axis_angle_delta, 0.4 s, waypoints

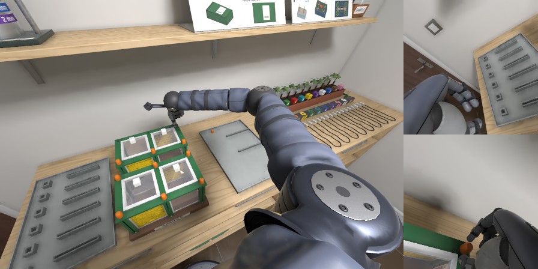R 674 -316 203, 3 -1 -100, 87 -49 3, 13, tips 15 27 124, 16 67 125, 6 43 69, -9 40 62, -21 40 56. L 420 370 351, 0 0 -100, -100 0 0, 18, tips 15 -30 124, 24 -63 125, 6 -64 126, -10 -40 66, -22 -39 59. Base. Head -38 44. Camera 115 -51 693, 57 -45 -69, -62 -78 0

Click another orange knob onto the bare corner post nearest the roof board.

right position: -0.9 0.4 2.0; gripper: 1.3; thumb: 0.0 0.0 0.0; index: 0.0 0.0 0.0; middle: 0.0 0.0 0.3; ring: 0.0 0.0 0.3; little: 0.0 0.0 0.2
left position: 0.0 0.0 0.0; thumb: 0.0 0.0 0.0; index: 0.0 0.0 0.0; middle: 0.0 -0.1 0.0; ring: 0.0 -0.1 -0.1; little: 0.0 0.0 0.0
base: 0.0 0.0 0.0
head: 0.1 0.0
